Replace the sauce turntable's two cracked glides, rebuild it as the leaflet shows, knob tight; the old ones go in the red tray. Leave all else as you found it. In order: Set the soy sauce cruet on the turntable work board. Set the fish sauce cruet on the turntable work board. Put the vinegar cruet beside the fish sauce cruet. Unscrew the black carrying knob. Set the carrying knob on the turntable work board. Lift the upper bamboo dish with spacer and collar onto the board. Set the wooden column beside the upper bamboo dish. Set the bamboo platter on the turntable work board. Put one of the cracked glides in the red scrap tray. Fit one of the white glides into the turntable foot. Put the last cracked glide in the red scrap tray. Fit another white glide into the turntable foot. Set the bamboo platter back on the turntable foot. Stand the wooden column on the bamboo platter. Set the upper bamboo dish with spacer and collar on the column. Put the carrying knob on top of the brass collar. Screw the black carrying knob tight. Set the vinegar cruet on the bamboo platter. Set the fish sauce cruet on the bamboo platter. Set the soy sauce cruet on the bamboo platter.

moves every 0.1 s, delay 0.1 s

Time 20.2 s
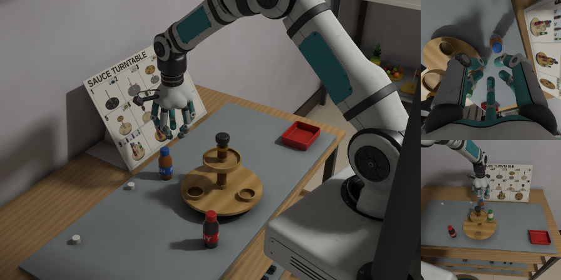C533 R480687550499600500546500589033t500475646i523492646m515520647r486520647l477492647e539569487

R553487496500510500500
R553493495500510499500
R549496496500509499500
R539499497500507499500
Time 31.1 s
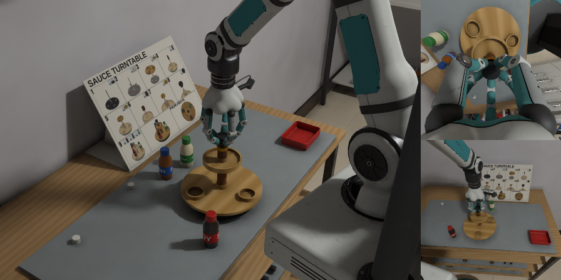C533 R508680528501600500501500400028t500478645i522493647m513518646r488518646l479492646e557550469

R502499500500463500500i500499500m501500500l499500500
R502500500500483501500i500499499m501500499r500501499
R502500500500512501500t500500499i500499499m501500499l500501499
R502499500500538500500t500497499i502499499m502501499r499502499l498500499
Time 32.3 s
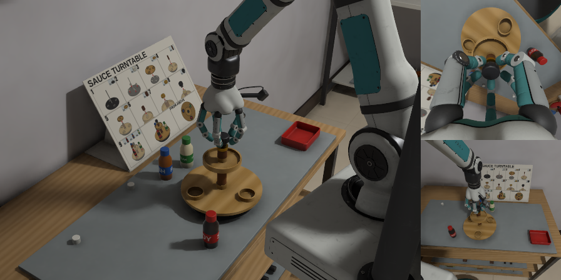C533 R508680528501600500411501455040t500472646i527491647m517523646r484523646l473491647e557550469

R502499500500552500500
R501499500500552500500
R501499500501552500500
R501499500501552500500
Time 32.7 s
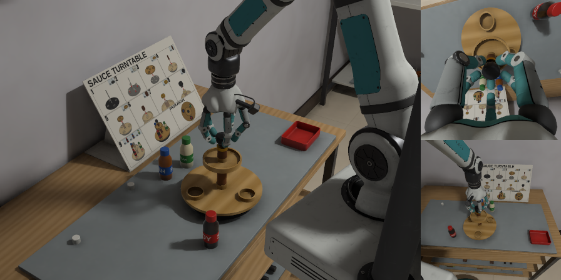C533 R509680528501600500405501531042t500471647i527491647m517524646r483524647l472491647e557550469

R501499500500552501500
R501499500500552501500
R502499499500553500500
R501499499500553500500
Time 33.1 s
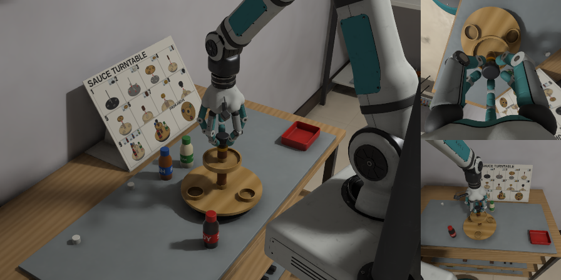C533 R509680528500600500455500589042t500471647i527491647m517524646r483524647l472491647e558550469

R501500500500552500500
R501500500500552500500
R502499500500552500500
R502499500501552500500
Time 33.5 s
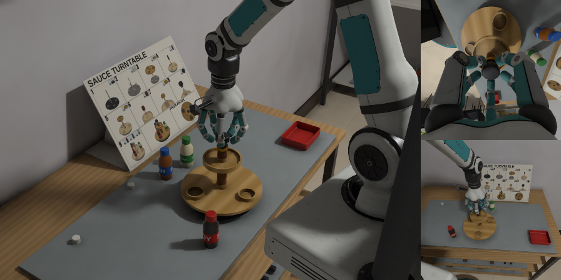C533 R508680528501600500532500595042t500471647i527491647m517524646r483524647l472491647e557550469

R501499500501552500500
R501499499500552500500
R501499499500552500500
R501499500501551500500t500502500i498501500m500499500r501498500l501501500
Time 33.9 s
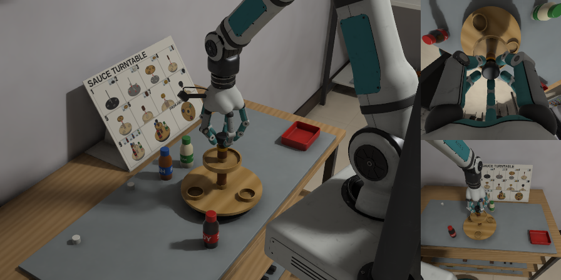C533 R509680528501600500589499545042t500471647i527491647m517524646r483524647l472491647e557550469

R501499500501540501500t500505500i495502500m498496500r503495500l505502500
R502499500500526501500t500505500
R502499500500513500500t500505500i495502500m497496500r503495500l505501500
Rt500501500i495502500m497496500r504495500l505501500
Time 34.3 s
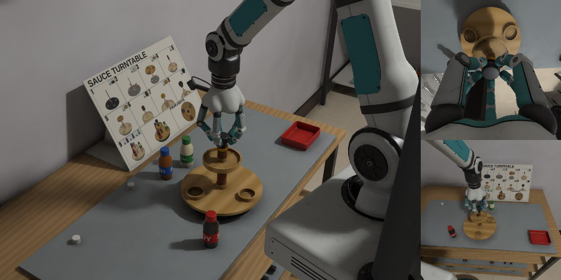C533 R509680528500600500600500494034t500475647i524492647m515521647r485520647l476492647e558550469

Ri499500499m497496500r501499499l501500499
Rt500506497i493502496m496495497r504494496l507502496
R501500500500497500500t500516492i480506488m489485489r512483488l520506488
R501499500500480500500t500523487i471510481m483477481r518475481l529509481
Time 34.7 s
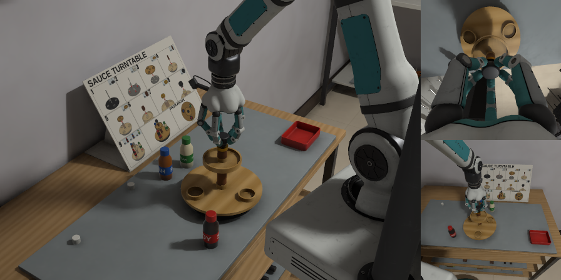C533 R509680528501600500600499493031t500476647i522493647m514519647r486519647l477493647e557550469

R501498500500460500500t500519490i475508485m486480485r516478484l526508485
R501498500500449500500t500517491i478507487m488482487r515480486l523507487
R501498499500447500500t500516492i479507489m489483489r514482488l522506489
R502498500500447500500t500515492i480506489m490483489r513483488l521506489
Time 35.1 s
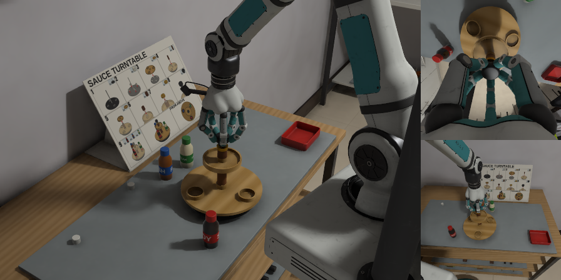C533 R508680528501600500586499551029t500477646i521493646m513519646r487518646l478493646e557550469

R502498500499447500500t500514493i481506490m490484490r512483489l520505490
R502498500499447500500m491484490
R502498500500447500500i482506490m491485491r512484490l519505490
R502499499500447500500
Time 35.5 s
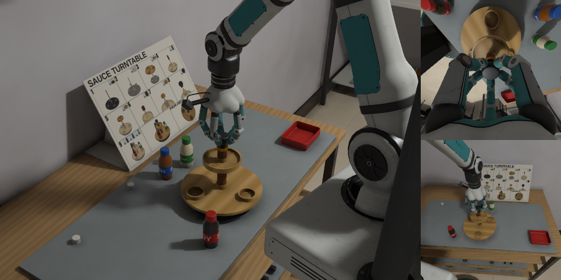C533 R508680528500600500524500597029t500477646i521493646m513518646r487518646l478493646e558550469

R502499499500448500500
R502499500500448500500t500513493r511484490l518505490
R502499500500447500500
R502499500500447500500m491485491
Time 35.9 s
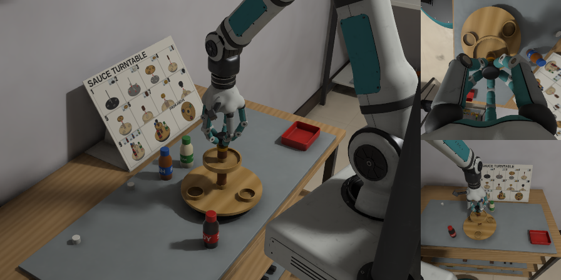C533 R508680528500600500448500585029t500477646i521493646m513518646r487518646l478493646e558550469

R502499500500447500500l518504491
R502499500500447500500
R502499500500447499500
R502499500500447499500
